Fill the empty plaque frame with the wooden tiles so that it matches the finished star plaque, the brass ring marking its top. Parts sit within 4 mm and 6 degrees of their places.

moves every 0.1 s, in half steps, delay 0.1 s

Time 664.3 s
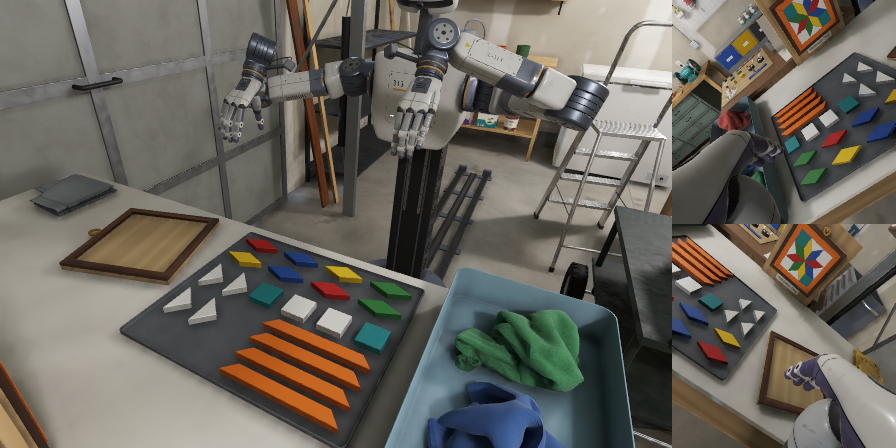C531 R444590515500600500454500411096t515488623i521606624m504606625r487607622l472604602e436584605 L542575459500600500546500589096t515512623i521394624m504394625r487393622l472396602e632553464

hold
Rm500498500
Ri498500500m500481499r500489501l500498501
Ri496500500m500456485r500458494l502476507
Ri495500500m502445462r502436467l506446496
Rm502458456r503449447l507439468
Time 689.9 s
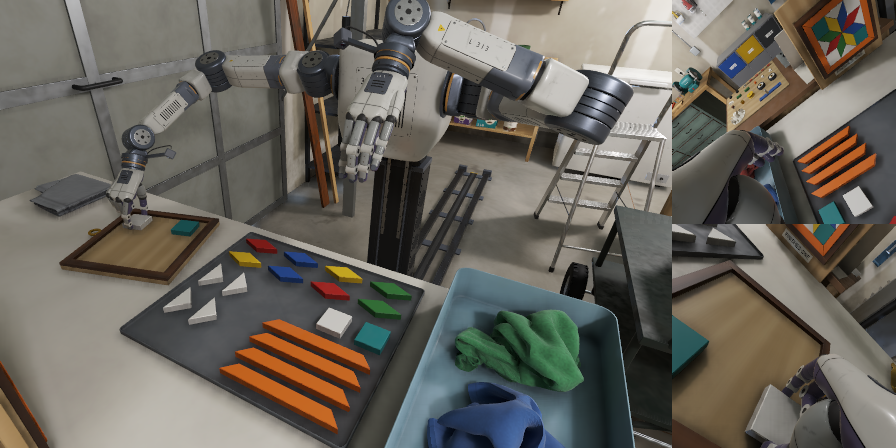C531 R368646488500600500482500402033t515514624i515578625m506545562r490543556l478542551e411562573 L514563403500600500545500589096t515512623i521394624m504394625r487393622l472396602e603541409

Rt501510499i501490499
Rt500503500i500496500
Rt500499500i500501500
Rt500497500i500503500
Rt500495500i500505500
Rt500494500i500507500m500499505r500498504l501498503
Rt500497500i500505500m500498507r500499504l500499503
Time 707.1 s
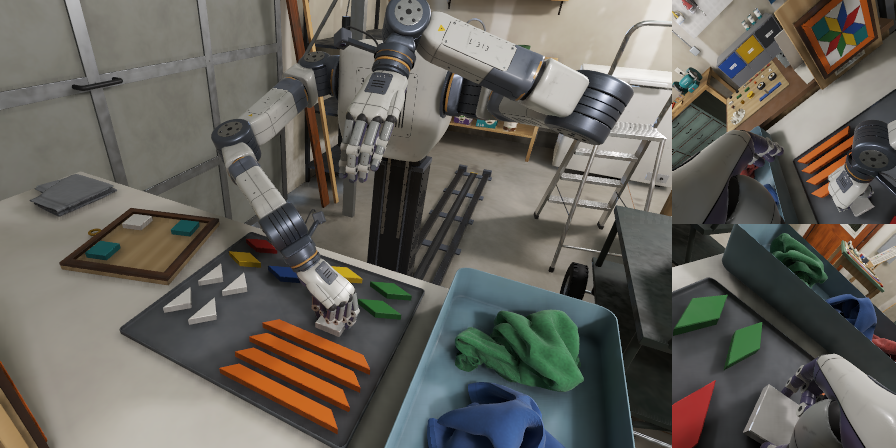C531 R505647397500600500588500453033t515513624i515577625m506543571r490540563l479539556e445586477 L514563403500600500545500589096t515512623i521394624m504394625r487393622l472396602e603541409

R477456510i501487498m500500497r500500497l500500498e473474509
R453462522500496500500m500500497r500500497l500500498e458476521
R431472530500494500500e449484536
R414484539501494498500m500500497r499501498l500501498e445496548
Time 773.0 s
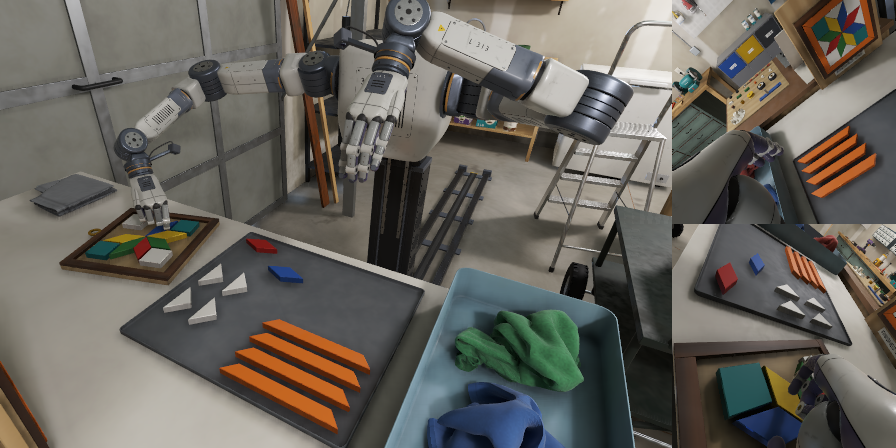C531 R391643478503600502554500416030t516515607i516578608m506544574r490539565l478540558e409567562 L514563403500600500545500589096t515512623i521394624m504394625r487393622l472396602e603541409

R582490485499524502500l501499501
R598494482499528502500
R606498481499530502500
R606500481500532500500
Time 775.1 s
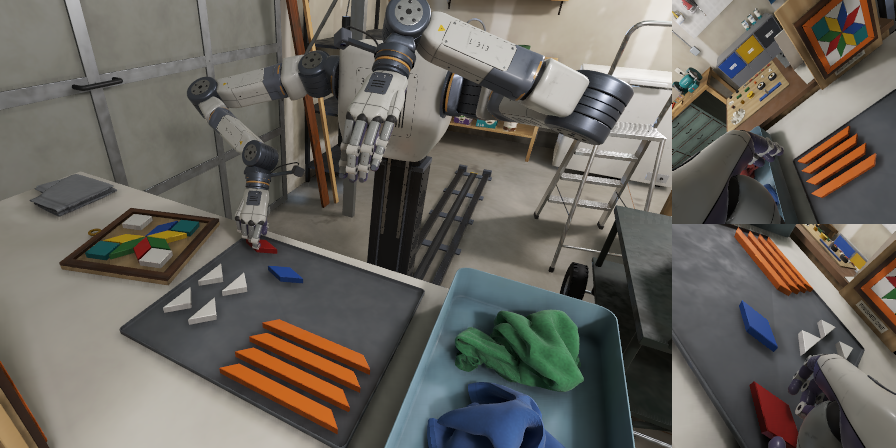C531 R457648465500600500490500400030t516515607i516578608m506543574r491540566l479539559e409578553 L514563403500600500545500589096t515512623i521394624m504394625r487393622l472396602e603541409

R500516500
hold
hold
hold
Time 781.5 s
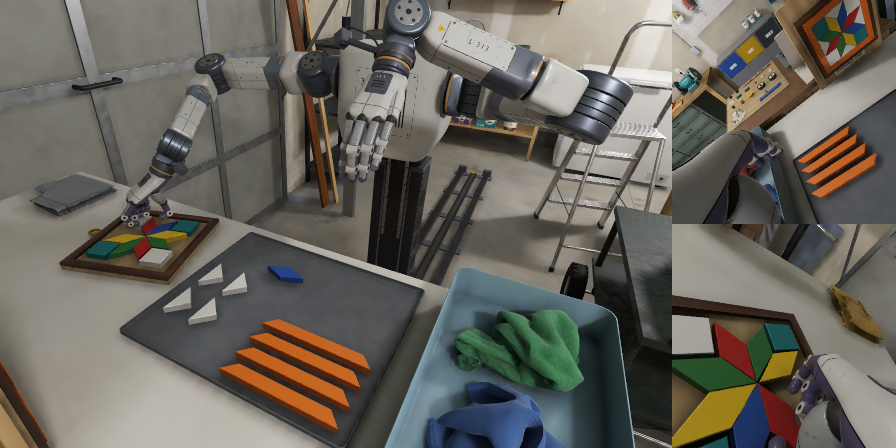C531 R382643479501600498418500442030t516516607i516578607m506544574r490540566l479539559e411564571 L514563403500600500545500589096t515512623i521394624m504394625r487393622l472396602e603541409

R577488466500480500500e494498485
R592494457500476500500e493504477
R597496454500474500500e494518472
R600500456503474500500e493524467
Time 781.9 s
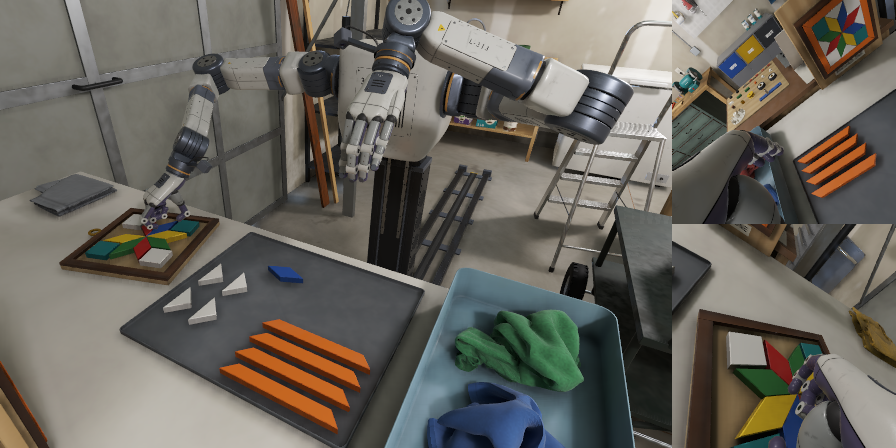C531 R398641471501600498428500430030t516516607i516578607m506544574r490540566l479539559e410564569 L514563403500600500545500589096t515512623i521394624m504394625r487393622l472396602e603541409

R603500456502474501500e492524458
R601500455500474500500
R602500453500474500500
R598500455500474500500
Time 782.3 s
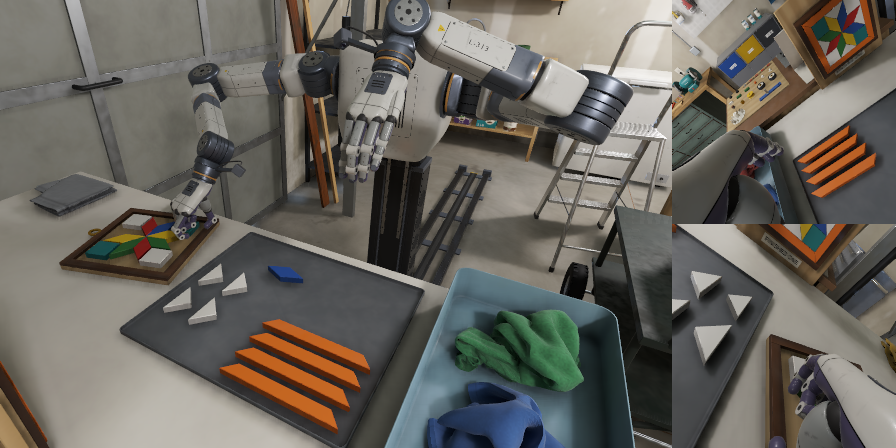C531 R420640461501600499443500418030t516516607i516578607m506544574r490540566l479539559e408569560 L514563403500600500545500589096t515512623i521394624m504394625r487393622l472396602e603541409

R601502455500472500500
R600502456500474500500
R601500455500474500500e505530425
R601500455502474501500
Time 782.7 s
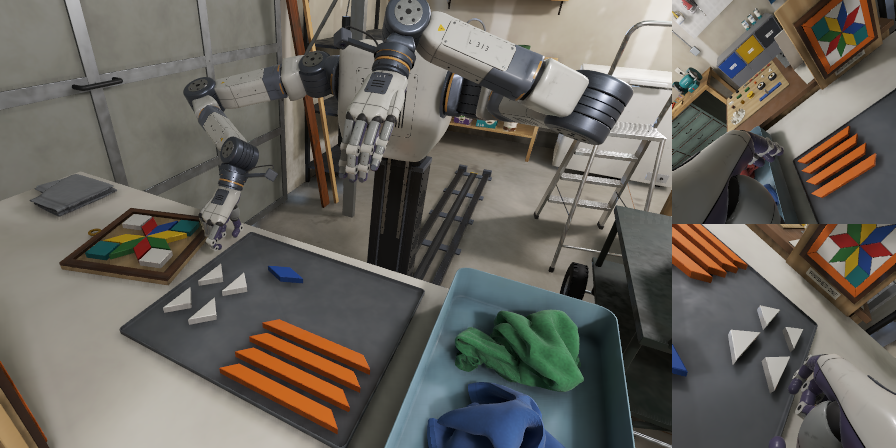C531 R441641452501600499460500408030t516516607i516578607m506544574r490540566l479539559e408577548 L514563403500600500545500589096t515512623i521394624m504394625r487393622l472396602e603541409

R601500455502474501500
R604504454500472500500
R596510458500474500500e524528420
R584516464500478500500e525522428
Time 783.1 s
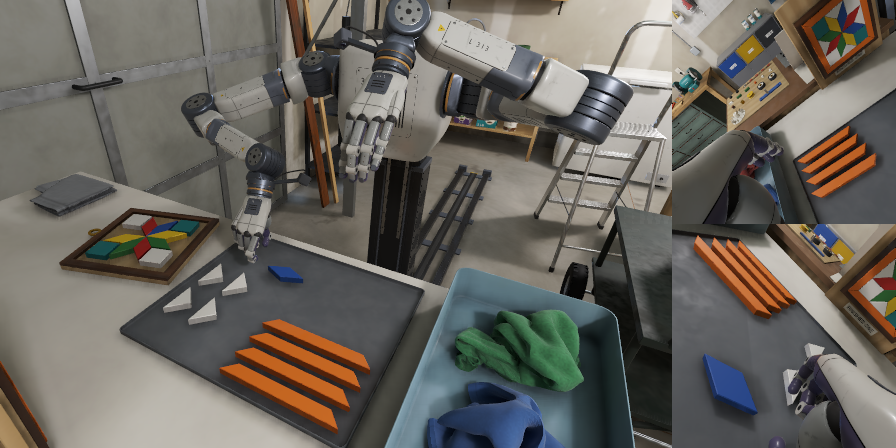C531 R463641442500600500479500402030t516516607i516578607m506544574r490540566l479539559e411584530 L514563403500600500545500589096t515512623i521394624m504394625r487393622l472396602e603541409

R566518470500484500500
R543518480500490500500
R523514490498494499500
R508508496
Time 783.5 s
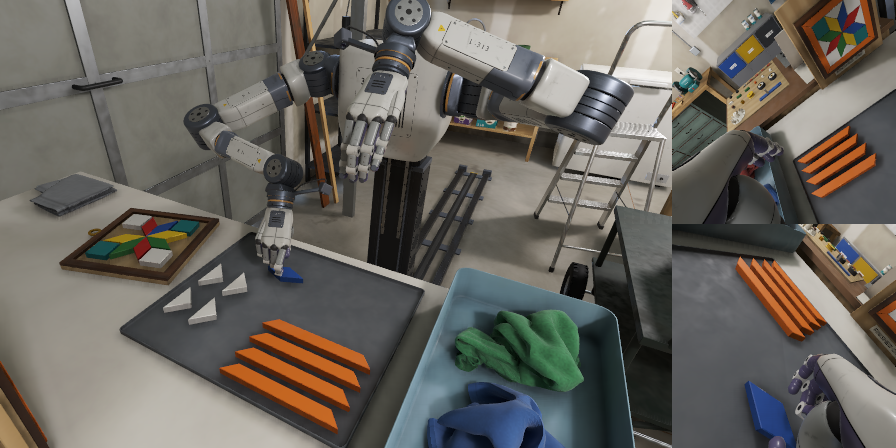C531 R475645436500600501490501401030t516516607i516578607m506544574r490540566l479539559e416588517 L514563403500600500545500589096t515512623i521394624m504394625r487393622l472396602e603541409

hold
hold
hold
R500510500
R500522500
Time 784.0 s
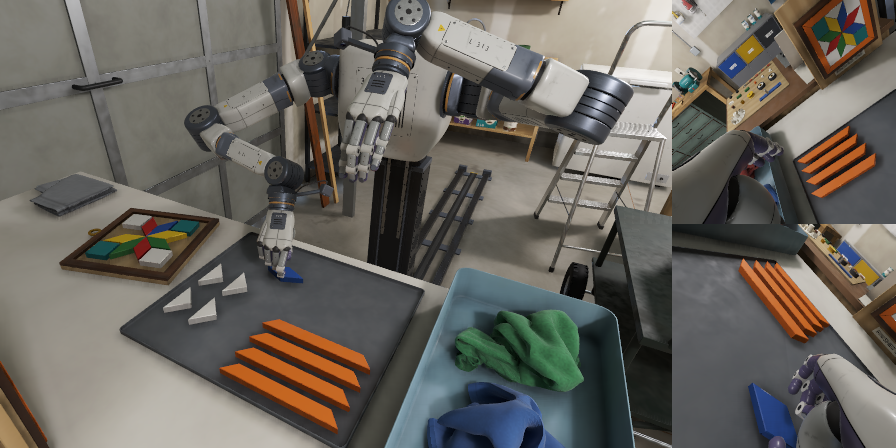C531 R476646436500600500490500400030t516516607i516578607m506544574r490540566l479539559e417589517 L514563403500600500545500589096t515512623i521394624m504394625r487393622l472396602e603541409

R500524500
R500518500
hold
hold
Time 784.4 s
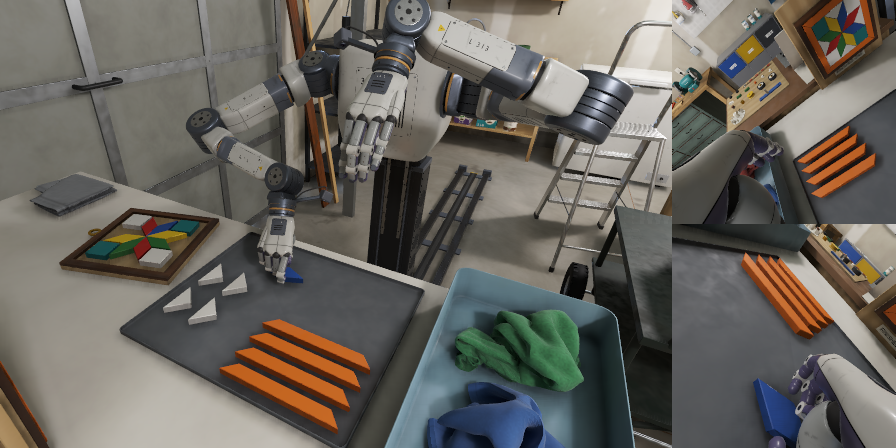C531 R476650436500600500490500400030t516516607i516578607m506544574r490540566l479539559e417591518 L514563403500600500545500589096t515512623i521394624m504394625r487393622l472396602e603541409

hold
Rt502511499i501488500
hold
Rt501510499i501489500
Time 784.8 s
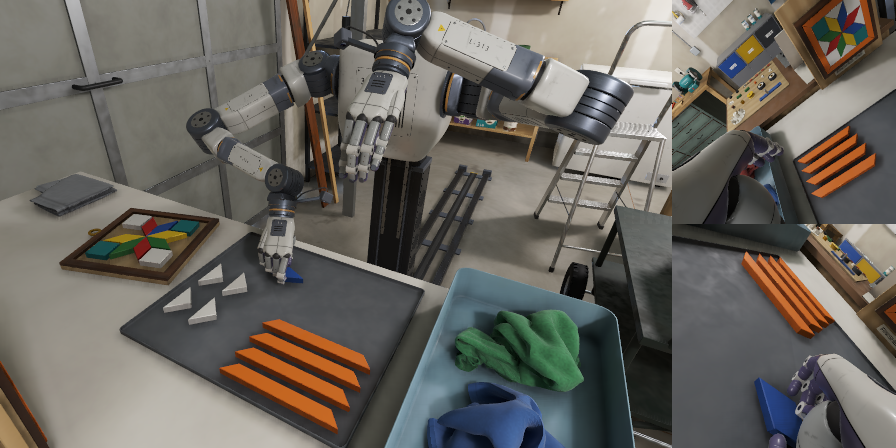C531 R476650436500600500490500400022t516521607i517572608m506544574r490540566l479539559e417591518 L514563403500600500545500589096t515512623i521394624m504394625r487393622l472396602e603541409

Rt500500499i500500499
R500502500502500501500t500502498i501498498m500500498r500500498l500500499
Rt500503498i501497498m500500497r500500497l500500498
R500496500t500505499i501495499m500500497l500500497
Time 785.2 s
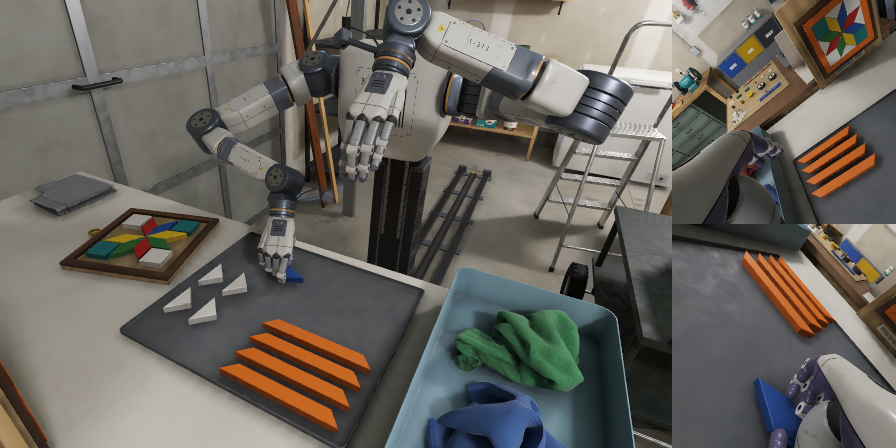C531 R476650436500600500490500400021t517522606i517571607m506544573r490540565l479539559e417591517 L514563403500600500545500589096t515512623i521394624m504394625r487393622l472396602e603541409

R500488500t500505499m500500497r500500497
R494472501t500506498i500493498m500500497l501501498
R484458505t501507498i501492497m500500497r500501498l501501498
R466454511t500508498m500500497r500501498
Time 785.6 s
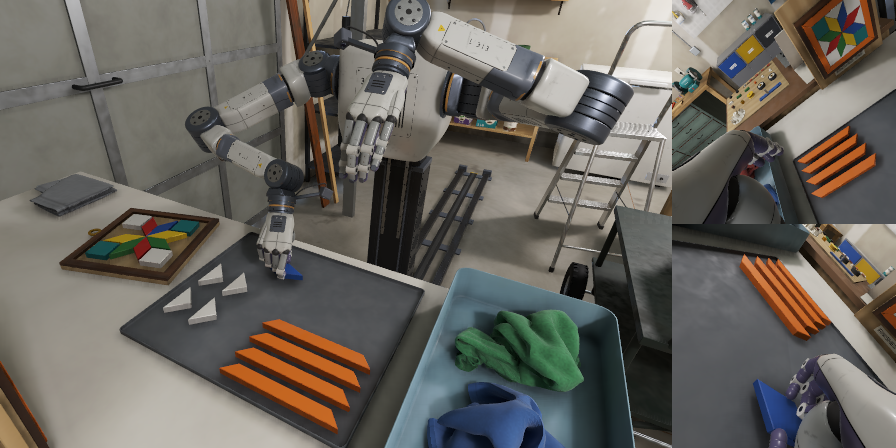C531 R475646436500600500490500400020t517522607i517571608m506544569r490540562l479540556e417590517 L514563403500600500545500589096t515512623i521394624m504394625r487393622l472396602e603541409

R444464520
R425478528500502500500t500510497i501491496m500501498r499501498l500501498e469458562
R410488534
R402492535500502500500t501511496i502489496m500501498r499501498
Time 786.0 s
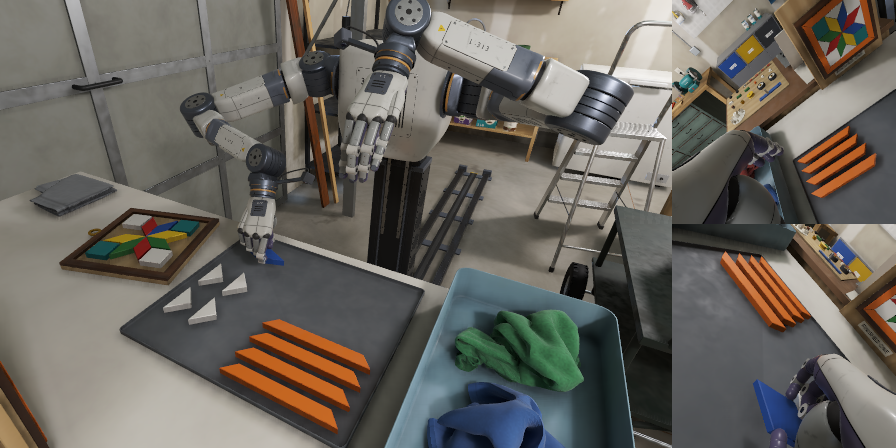C531 R462639441500600500489500401020t517522607i517571608m506544566r490541559l479541554e412583526 L514563403500600500545500589096t515512623i521394624m504394625r487393622l472396602e603541409

R402496535500502500500t501512496r500501498l500501498
R401500537500504500500
R401500537
R401500537500502500500i502488495m500500498r500501498l500500499
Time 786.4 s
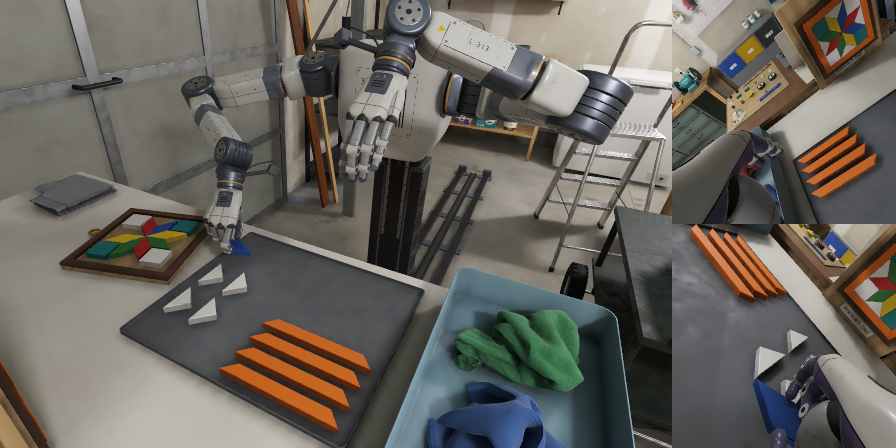C531 R441639449500600500487500401021t517522607i517571608m506545564r490542557l478542552e408575544 L514563403500600500545500589096t515512623i521394624m504394625r487393622l472396602e603541409

R399500535500504500500
R402500535
R401500537500502500500
R402500535500502500500
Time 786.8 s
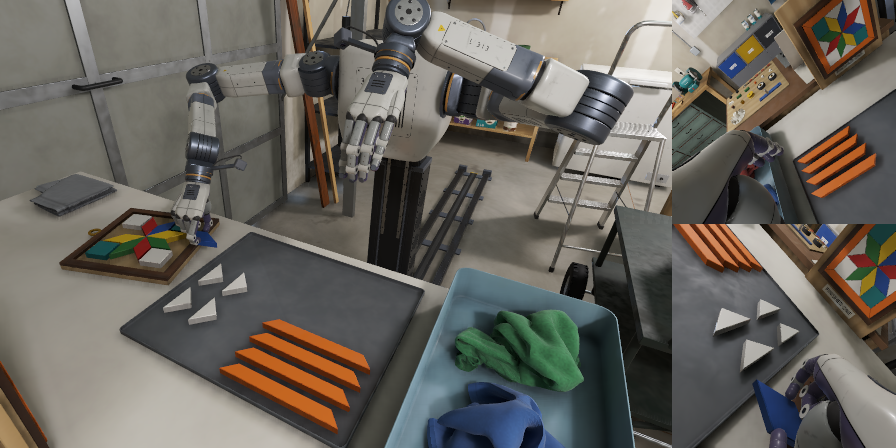C531 R420639457500600501486500401021t517522607i517570608m506545563r490543556l478542551e408569558 L514563403500600500545500589096t515512623i521394624m504394625r487393622l472396602e603541409

R399500535500504500500
R399500535
R402500535499502502500
R401500537499504502500
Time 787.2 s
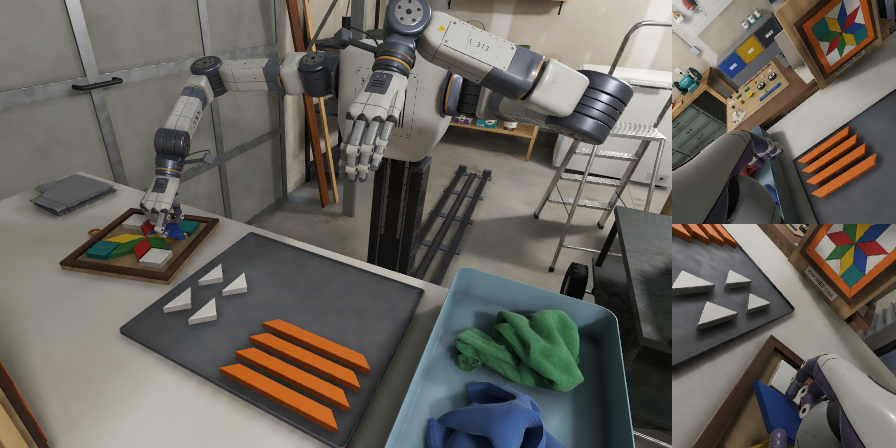C531 R399639465500600500484500401021t517522607i517570608m506545563r490543556l478542551e409565565 L514563403500600500545500589096t515512623i521394624m504394625r487393622l472396602e603541409

R401502537
R407508534500502500500
R417512529e498500493
R436512524e496498489
